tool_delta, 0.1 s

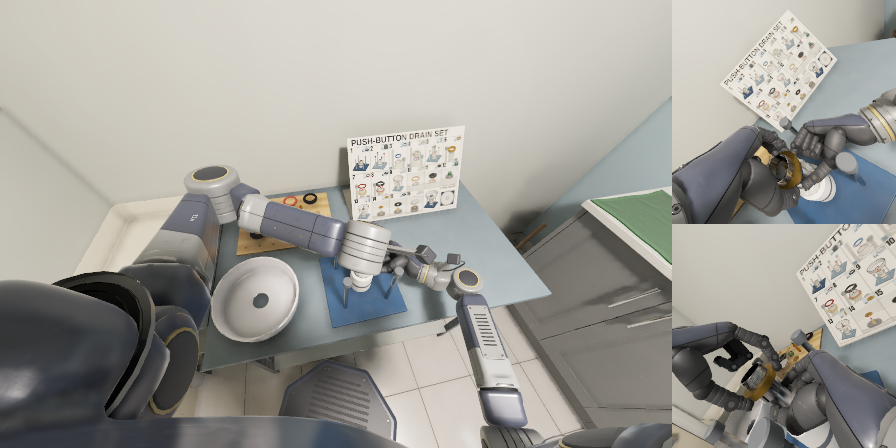R 80 526 288, -97 14 -20, -20 0 98, 14, tips 15 26 124, 15 66 125, 7 45 62, -10 43 56, -22 42 51. L 74 484 284, 0 100 0, -18 0 -98, 45, tips 15 -19 124, 24 -78 125, 6 -80 125, -10 -40 63, -21 -39 57. Base. Head 13 52. Camera 664, 0 79 62, 100 0 0

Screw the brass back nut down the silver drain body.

R499500500500500500486t505534486i505470487m500500500r500500500l501499500 L499500500500500549485t502471492i498518497m500518495r500500498l501499498 B500500500
